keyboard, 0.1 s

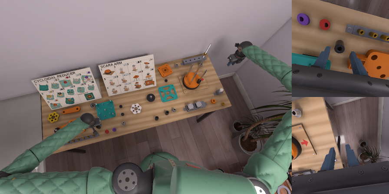R 675 1148 712, 0 100 1, 97 -1 25, 28. L -381 1260 239, 0 100 0, -97 0 -25, 52. Base. Camera 1329, 0 94 35, 100 0 0

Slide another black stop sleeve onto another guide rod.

L> d1 f4
